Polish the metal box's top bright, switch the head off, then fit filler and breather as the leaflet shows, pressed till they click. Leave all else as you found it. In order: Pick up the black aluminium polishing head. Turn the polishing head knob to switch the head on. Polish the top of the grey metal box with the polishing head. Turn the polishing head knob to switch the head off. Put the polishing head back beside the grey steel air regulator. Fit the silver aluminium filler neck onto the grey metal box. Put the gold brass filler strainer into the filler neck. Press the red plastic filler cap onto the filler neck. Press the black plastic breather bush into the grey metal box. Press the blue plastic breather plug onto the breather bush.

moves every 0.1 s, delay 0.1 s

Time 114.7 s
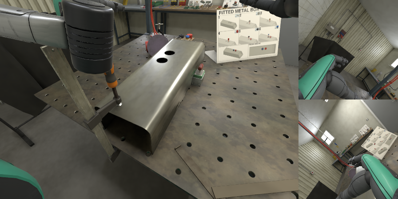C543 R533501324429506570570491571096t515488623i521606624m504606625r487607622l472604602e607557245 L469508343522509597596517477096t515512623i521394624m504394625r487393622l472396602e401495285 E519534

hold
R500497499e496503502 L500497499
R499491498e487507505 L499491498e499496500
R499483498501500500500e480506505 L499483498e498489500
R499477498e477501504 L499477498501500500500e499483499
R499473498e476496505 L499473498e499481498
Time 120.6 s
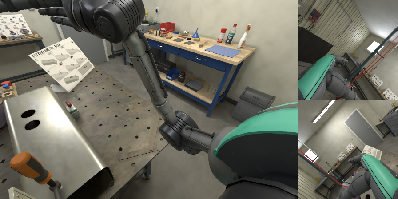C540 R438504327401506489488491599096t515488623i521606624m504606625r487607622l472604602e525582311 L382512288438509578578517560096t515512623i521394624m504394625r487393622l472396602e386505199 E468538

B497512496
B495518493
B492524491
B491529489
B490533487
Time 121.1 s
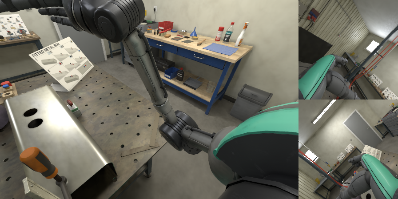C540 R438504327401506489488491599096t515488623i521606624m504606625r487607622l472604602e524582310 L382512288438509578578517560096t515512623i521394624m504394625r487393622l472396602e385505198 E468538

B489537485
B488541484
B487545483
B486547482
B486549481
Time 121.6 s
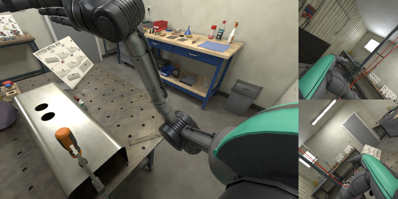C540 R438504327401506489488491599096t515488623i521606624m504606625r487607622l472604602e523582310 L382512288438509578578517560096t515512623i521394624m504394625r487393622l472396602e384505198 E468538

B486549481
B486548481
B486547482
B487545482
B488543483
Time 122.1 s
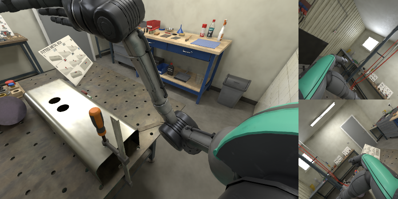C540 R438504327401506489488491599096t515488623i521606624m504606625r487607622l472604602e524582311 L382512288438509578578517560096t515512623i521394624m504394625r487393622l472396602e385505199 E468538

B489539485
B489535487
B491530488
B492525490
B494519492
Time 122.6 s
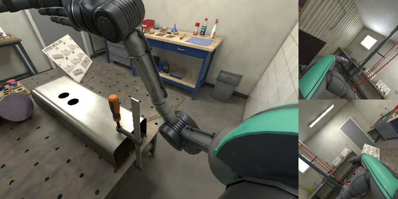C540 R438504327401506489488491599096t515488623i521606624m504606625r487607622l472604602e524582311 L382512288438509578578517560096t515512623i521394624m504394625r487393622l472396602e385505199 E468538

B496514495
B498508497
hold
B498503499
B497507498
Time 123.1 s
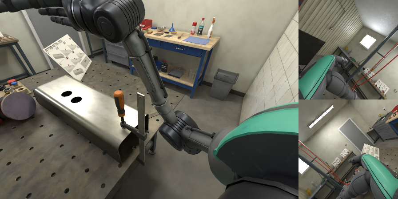C540 R438504327401506489488491599096t515488623i521606624m504606625r487607622l472604602e524582311 L382512288438509578578517560096t515512623i521394624m504394625r487393622l472396602e385505199 E468538

B495511496
B493515494
B490520492
B489523491
B487526490
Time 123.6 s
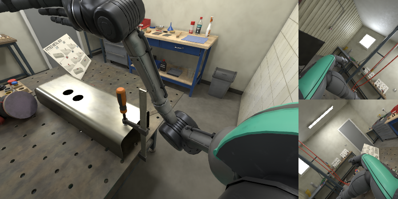C540 R438504327401506489488491599096t515488623i521606624m504606625r487607622l472604602e524582310 L382512288438509578578517560096t515512623i521394624m504394625r487393622l472396602e385505199 E468538

B486529489
B484533488
B483536487
B482539485
B481541484
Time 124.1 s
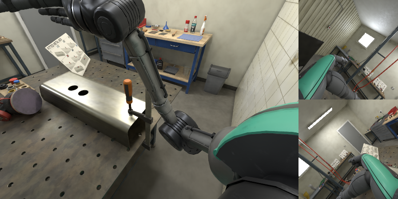C540 R438504327401506489488491599096t515488623i521606624m504606625r487607622l472604602e524582310 L382512288438509578578517560096t515512623i521394624m504394625r487393622l472396602e385505198 E468538

B480542484
B479543484
B479545483
B478547482
B478547482
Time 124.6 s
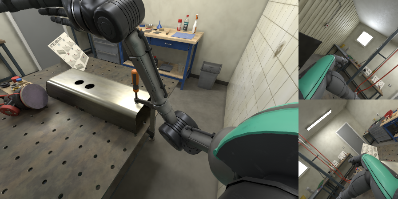C540 R438504327401506489488491599096t515488623i521606624m504606625r487607622l472604602e524582310 L382512288438509578578517560096t515512623i521394624m504394625r487393622l472396602e385505199 E468538

B478547482
B478547483
B478546483
B479545483
B480544483
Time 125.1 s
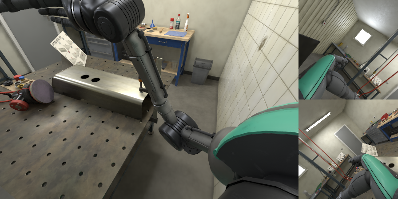C540 R438504327401506489488491599096t515488623i521606624m504606625r487607622l472604602e524582311 L382512288438509578578517560096t515512623i521394624m504394625r487393622l472396602e385505199 E468538

B480542484
B481540485
B482539485
B483536486
B484533488
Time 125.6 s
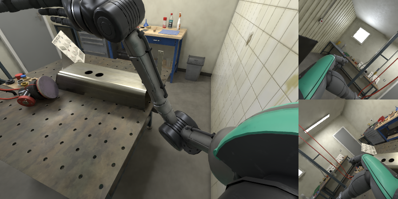C540 R438504327401506489488491599096t515488623i521606624m504606625r487607622l472604602e524582311 L382512288438509578578517560096t515512623i521394624m504394625r487393622l472396602e385505199 E468538

B486530489
B487526490
B489522491
B491519493
B493516494
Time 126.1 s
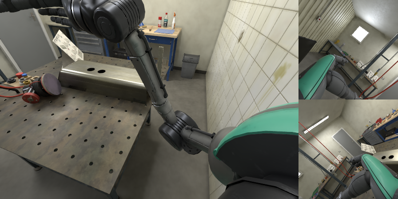C540 R438504327401506489488491599096t515488623i521606624m504606625r487607622l472604602e524582310 L382512288438509578578517560096t515512623i521394624m504394625r487393622l472396602e385505199 E468538

B494512495
B496508497
hold
B502505499
B506514496
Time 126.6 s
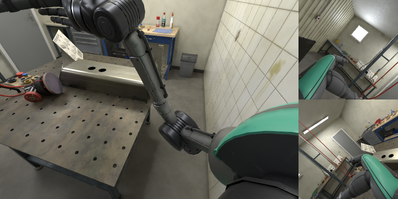C540 R438504327401506489488491599096t515488623i521606624m504606625r487607622l472604602e524582311 L382512288438509578578517560096t515512623i521394624m504394625r487393622l472396602e385505199 E468538

B511527493
B516537491
B520547489
B523554487
B525558485
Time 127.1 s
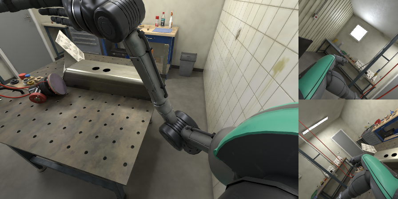C540 R438504327401506489488491599096t515488623i521606624m504606625r487607622l472604602e523582311 L382512288438509578578517560096t515512623i521394624m504394625r487393622l472396602e384505199 E468538

B526558485
B525558485
B524554486
B521548488
B517539490
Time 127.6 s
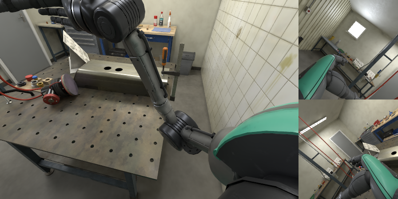C540 R438504327401506489488491599096t515488623i521606624m504606625r487607622l472604602e524582311 L382512288438509578578517560096t515512623i521394624m504394625r487393622l472396602e385505199 E468538

B512529493
B507516496
B503506499
B503503500
B507505500
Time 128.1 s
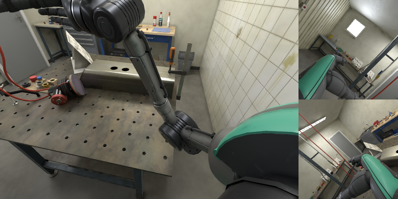C540 R438504327401506489488491599096t515488623i521606624m504606625r487607622l472604602e525582311 L382512288438509578578517560096t515512623i521394624m504394625r487393622l472396602e386505199 E468538

B511509500
B515512501
B519515501
B523518501
B526521501
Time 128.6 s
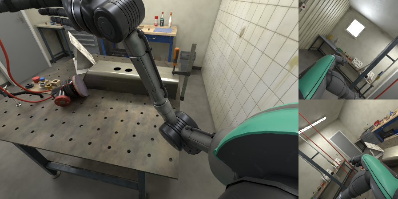C540 R438504327401506489488491599096t515488623i521606624m504606625r487607622l472604602e524582311 L382512288438509578578517560096t515512623i521394624m504394625r487393622l472396602e385505199 E468538

B530523502
B533525502
B535528502
B537530502
B540531502
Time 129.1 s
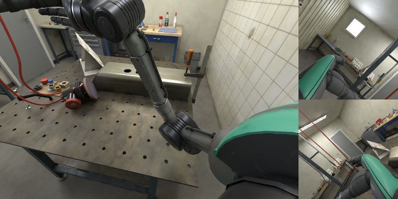C540 R438504327401506489488491599096t515488623i521606624m504606625r487607622l472604602e524582311 L382512288438509578578517560096t515512623i521394624m504394625r487393622l472396602e385505199 E468538

B542532502
B543534502
B543535502
B544535502
B544534502
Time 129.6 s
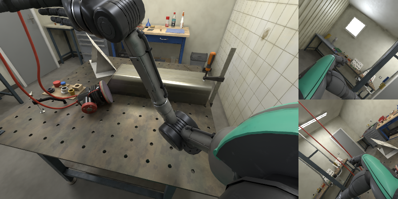C540 R438504327401506489488491599096t515488623i521606624m504606625r487607622l472604602e524582310 L382512288438509578578517560096t515512623i521394624m504394625r487393622l472396602e385505198 E468538

B543534502
B542534502
B542533502
B540531502
B538530502
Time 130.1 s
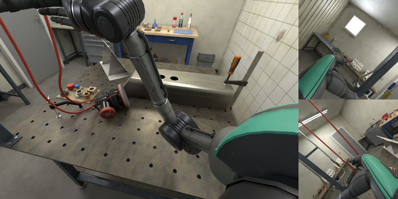C540 R438504327401506489488491599096t515488623i521606624m504606625r487607622l472604602e524582311 L382512288438509578578517560096t515512623i521394624m504394625r487393622l472396602e385505199 E468538

B536528502
B534526501
B530524501
B527522501
B524519501
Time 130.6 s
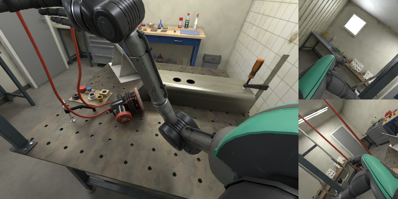C540 R438504327401506489488491599096t515488623i521606624m504606625r487607622l472604602e524582310 L382512288438509578578517560096t515512623i521394624m504394625r487393622l472396602e385505198 E468538

B520516501
B516512501
B512509501
B508506501
B504504500
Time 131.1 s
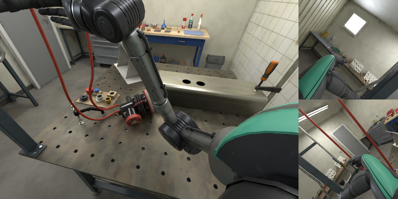C540 R438504327401506489488491599096t515488623i521606624m504606625r487607622l472604602e524582310 L382512288438509578578517560096t515512623i521394624m504394625r487393622l472396602e385505199 E468538

hold
hold
hold
hold
hold
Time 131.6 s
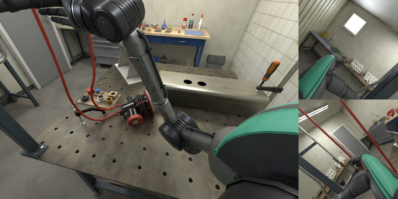C540 R438504327401506489488491599096t515488623i521606624m504606625r487607622l472604602e524582311 L382512288438509578578517560096t515512623i521394624m504394625r487393622l472396602e385505199 E468538

hold
hold
hold
Lt501500500i500499500
Lt524485503i501491496m500495499r500499500
Lt552455494i502480490m500483497r499490497l499497498
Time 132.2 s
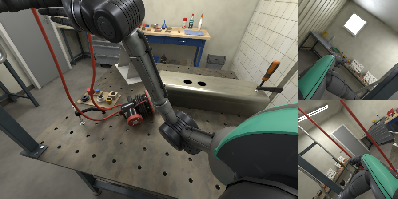C540 R438504327401506489488491599096t515488623i521606624m504606625r487607622l472604602e524582311 L382512288438509578578517560096t515512623i521394624m504394625r487393622l472396602e385505199 E468538

Lt557427475i505465476m500470490r498479491l496495496
Lt527413457i505469475m500464481r496475486l491488490
Lt492429459i503484484m500473482r496476482l489482483
Lt479459476i501495494
Lt485485492i500501500m501497497r499495496l497496496
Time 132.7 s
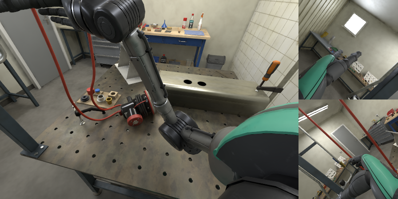C540 R438504327401506489488491599096t515488623i521606624m504606625r487607622l472604602e524582311 L382512288438509578578517560045t575415585i526358599m504352608r484365607l464385594e385505199 E468538

Lt493500502i496512512m500513510r500504504l499498498
Lt494515510i491543528m499556521r502535519l501513510
Lt487529511i491574527m500594496r505580508l507551515
Lt476540504i496578512m502586462r507590467l515576491
Lt471540494i500551499m504546454r505559449l514562461
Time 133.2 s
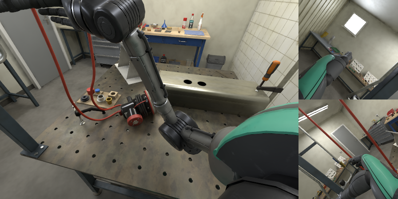C540 R438504327401506489488491599096t515488623i521606624m504606625r487607622l472604602e524582311 L382512288438509578578517560000t553414587i517400626m502411623r485402621l463399604e385505199 E468538

Lt479528495i501521496l515525459
Lt487515495i500507498l504504481
Lt494505499i500504499m500500495r500500494l500500493
R503502500501500498500e506498504 L498503500501500498500t497502498i500502500r500499496l500500496
R511511502503502492500e518495511 L493512499502498491500e501498498
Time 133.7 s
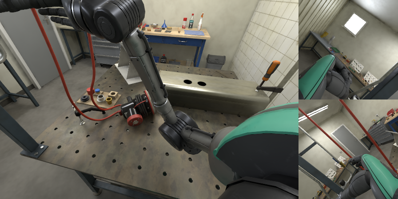C540 R438504327401506489488491599096t515488623i521606624m504606625r487607622l472604602e524582311 L382512288438509578578517560000t522455581i517452625m506457577r490461569l478462563e385505199 E468538

R518519504506504486500e525494513 L489521497504497485500e500501496
R522522505507504483500e526494512 L487524497505496482500
R522523505507504482500 L487525497505496481500
R520523505507504482500 L488526496505496481500
R519523504507504483500e525492509 L489525495505495482500
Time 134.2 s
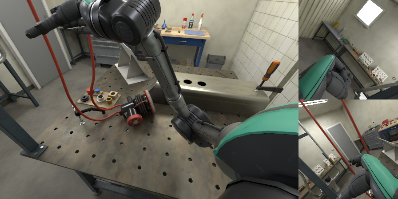C540 R446514329405530497492484598096t515488623i521606624m504606625r487607622l472604602e535579316 L377523287438520576576493564000t521456580i517454624m506456574r490460566l478462560e384508197 E468538

R520523504507504483500e529489510 L490525494505494482500
R521523504507504482500 L492524494505494482500
R520523506507504482500 L493524494505493482500
R518525507507504482500 L494523494505493483500
R516526509507504482500 L495523493505493483500
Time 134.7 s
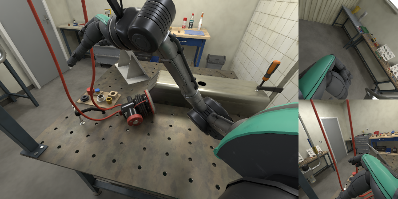C540 R458528332419557509493474596096t515488623i521606624m504606625r487607622l472604602e549575320 L372536284439533572561463570000t521456580i517454624m506456574r490460566l478462560e382514194 E468538

R514527510507504483500 L496522492505492483500
R513528512507504483500 L498522492505491483500
R513529514507504483500 L499521493505491484500
R512529516507504482500 L499520493505491484500
R510530517507504482500 L500520492505490484500
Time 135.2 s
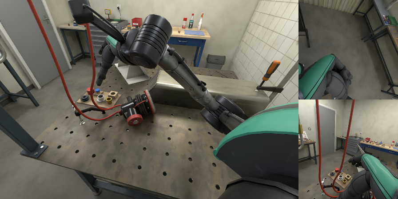C540 R466543339442578523490465593096t515488623i521606624m504606625r487607622l472604602e559573320 L370549280440545566536441573000t521456580i517454624m506456574r490460566l478462560e381519191 E468538

R509530518507504483500e513493500 L501519491505490484500e500504492
R509531517507504483500 L502518491504490484500
R510531517507504483500 L503516492504489485500
R510532517507504483500 L504516492504489485500
R510532518507505483500 L504515492504488485500
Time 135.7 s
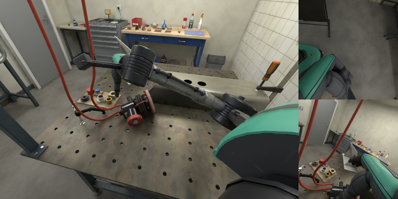C540 R473560348471588537484457589096t515488623i521606624m504606625r487607622l472604602e565570319 L371560275443557559503429571000t521456580i517454624m506456574r490460566l478462560e380522188 E468538

R509532517507505483500 L504514492504488485500
R509532517507504483500 L505513492504488485500
R507533517507504483500 L506513491503488485500
R500536517507504483500 L506511492503488485500
R491540516507504483500 L506510493503487486500
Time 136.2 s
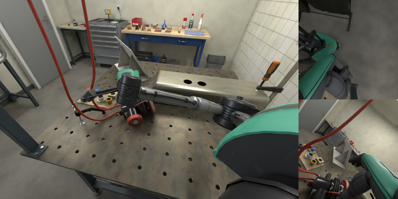C540 R479578358502587550477452585096t515488623i521606624m504606625r487607622l472604602e566571319 L374568271448568551468429562000t521456580i517454624m506456574r490460566l478462560e381526184 E468538

R482543515507504483500 L506509493502487486500
R476545514507504484500 L506507493502487486500
R472546513507504485500 L506506493502487486500
R472544512506503486500 L507506493502487486500
R475539510505502488500 L508505493502487486500
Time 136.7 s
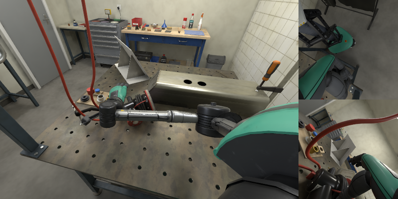C540 R471600367532575558468450581096t515488623i521606624m504606625r487607622l472604602e549578317 L378573266455579542437439548000t521456580i517454624m506456574r490460566l478462560e381529180 E468538

R480530508504502490500e467504494 L508503494501487486500
R489516504503501495500 L507502495501487486500
L507501495501486486500
L507500495501486486500
L507499495500487486500
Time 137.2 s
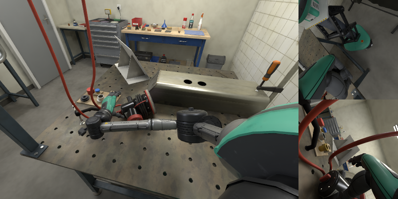C540 R463613370544565562463450579096t515488623i521606624m504606625r487607622l472604602e536581315 L382575263467588534414457527000t521456580i517454624m506456574r490460566l478462560e382531175 E468538

R500500500 L506498495500487486500
L505497496500486486500
L505497496500486487500
L505496496500486487500
L505494496499487486500
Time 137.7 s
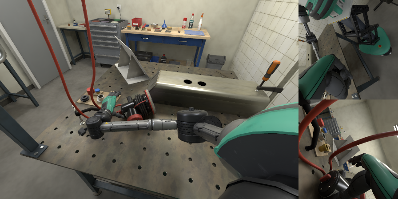C540 R463613370544566562464450579096t515488623i521606624m504606625r487607622l472604602e536581315 L385574260482594528402481504000t521456580i517454624m506456574r490460566l478462560e384533171 E468538

L504493497499487486500
L502492498499487486500
L501491498499486486500
L501490497499486486500
L501490497499487486500
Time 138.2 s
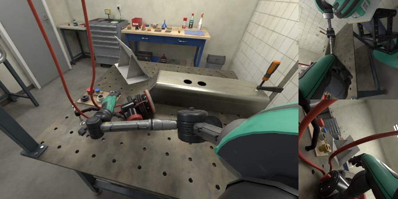C540 R463613370543566562464450579096t515488623i521606624m504606625r487607622l472604602e536581315 L388570259501597524402506479000t521456580i517454624m506456574r490460566l478462560e385535167 E468538

L501489497499487486500
L500488498499487485500
L498487498499488485500
L497486498498488485500
L497486498498487485500
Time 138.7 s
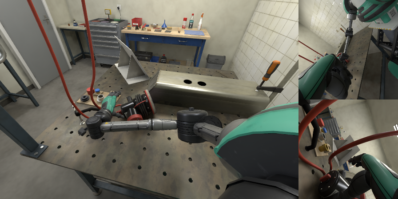C540 R463613370544566562464450579096t515488623i521606624m504606625r487607622l472604602e536581315 L388564258521595524415530456000t521456580i517454624m506456574r490460566l478462560e388537163 E468538

L498488498499489487500
L499493499500494493500
L500497499500498498500
L500499500
hold
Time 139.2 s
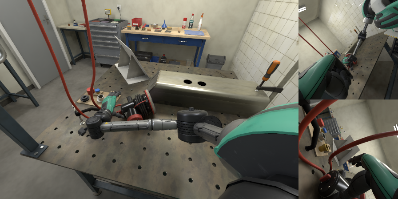C540 R463613370544566562464450579096t515488623i521606624m504606625r487607622l472604602e536581315 L388559257533590526429543444000t521456580i517454624m506456574r490460566l478462560e389538161 E468538

R500504500
R501515500
R502525502
R506527507
R509524512
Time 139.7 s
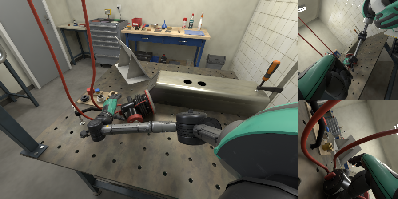C540 R463618371544566562464450579096t515488623i521606624m504606625r487607622l472604602e535583313 L388559257533591526429542444000t521456580i517454624m506456574r490460566l478462560e389538161 E468538

R510520514499499500500
R510515514
R509511511500500500500
R507508508
R503504504
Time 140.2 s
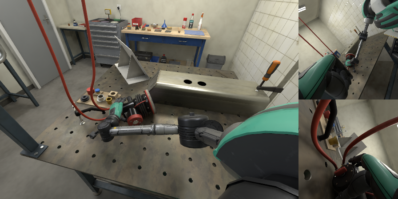C540 R468628377544566561463451579096t517487623i521606624m504606625r487607622l472604602e537584312 L388559257533591526429542444000t521456580i517454624m506456574r490460566l478462560e389538160 E468538

Rt498500500
hold
Rt497501500
Rt498504501i500497501m500496500r500496500l500497502
Rt499505501i500495501m500495500r500495500
Rt499508501m500495500r500495500l500497502
Rt499508501i500494500m500495500r500495500l500496502
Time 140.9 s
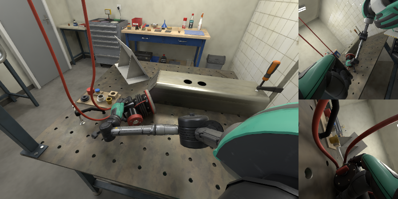C540 R468630378544566561463451579096t517491624i521601625m504602625r488602622l472602604e537584312 L388559257533591526429542444000t521456580i517454624m506456574r490460566l478462560e389538160 E468538

Rt498507500i500495500m500495500r500495500
Rt498506500i500495500m500495500r500495500l500497501
Rt498506500i500500501m500495500r500495500
Rt498507500i500501500m500499500r499495500
Rt498505501i500498500m500499500r499495500l500496502
Rt499526500i500487501m500493500r500497500
Rt501545495i499477501m500487500r500494501
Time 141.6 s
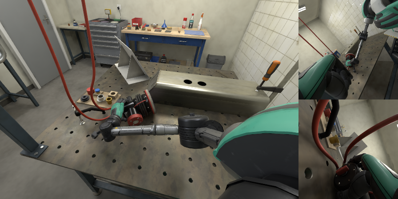C540 R468630378544566562463451579083t517499624i521596626m504597625r488595621l472596606e537584312 L388559257533591526429542444000t521456580i517454624m506456574r490460566l478462560e389538160 E468538

Rt502556488i499472499m500484499r500492501
Rt501554488i499472499
Ri500471499m501483499l500499501
Rm501483499
hold
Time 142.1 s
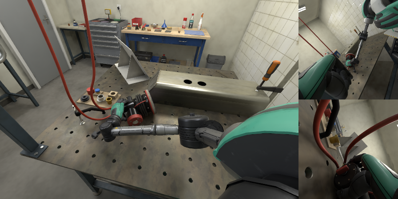C540 R468630378544566561463451579078t518502625i520595626m504596625r487595622l472593608e537584312 L388559257533591526429542444000t521456580i517454624m506456574r490460566l478462560e389538160 E468538

hold
hold
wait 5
R499493498498500507500
R498486496496500513500t499553488r501492500e513496505
R496480494495500516500e516494506
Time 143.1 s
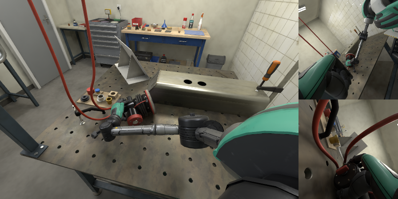C540 R468629378543566561464451579078t518502625i521595626m504596625r488595621l472590609e538584312 L388559257533591526429542444000t521456580i517454624m506456574r490460566l478462560e389538160 E468538

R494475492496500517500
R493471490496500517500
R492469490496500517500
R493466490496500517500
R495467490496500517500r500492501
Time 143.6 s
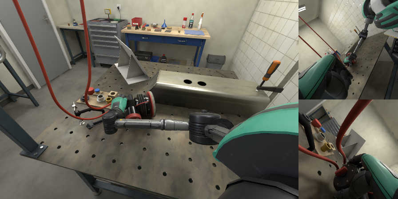C540 R466620374520582554480449584078t516502625i522594626m504595625r488593621l472591609e547583314 L388559257533591526429542444000t521456580i517454624m506456574r490460566l478462560e389538160 E468538

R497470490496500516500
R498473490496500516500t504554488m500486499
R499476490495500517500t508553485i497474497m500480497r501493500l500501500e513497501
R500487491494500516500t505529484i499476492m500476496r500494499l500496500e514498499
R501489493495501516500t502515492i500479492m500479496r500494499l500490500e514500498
